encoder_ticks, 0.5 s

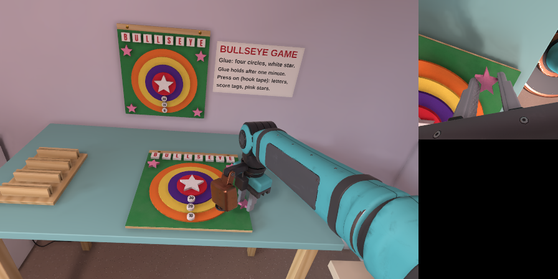R joints -27 -18 123 -1 75 -112, 420 181 62, 1 0 -100, -65 -76 -1, 29. Camera -145 188 600, 84 18 -52, 25 -96 8
1741,1841,3443,2042,2901,772,29

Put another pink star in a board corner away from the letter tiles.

1716,1821,3502,2048,2870,766,26
